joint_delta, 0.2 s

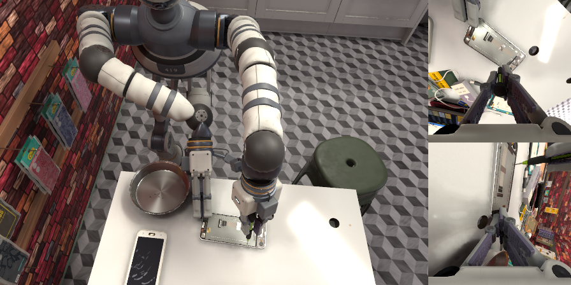R joints 138 -16 65 74 54 64 10, 579 156 23, 82 11 -56, 55 8 83, 0. L joints 150 6 6 30 -9 -80 30, 633 266 91, 17 1 -99, -52 85 -8, 11. Torso joints 308. Camera 891 196 745, -59 -3 -81, -8 100 2

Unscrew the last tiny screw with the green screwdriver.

R496497499494503497496500 L502509534507464502223490
